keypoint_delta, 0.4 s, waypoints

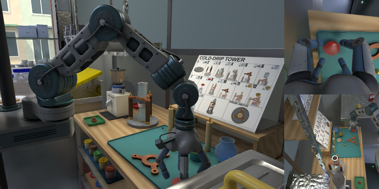R 122 384 547, 0 100 0, 14 0 99, 74, tips 0 -46 158, 46 0 158, 0 46 157, -45 0 157. Base. Camera 1192, 0 23 97, 100 0 0

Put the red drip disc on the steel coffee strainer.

R500524501503500508501499494t500507500i493500500m500494501r505500501 B500500500
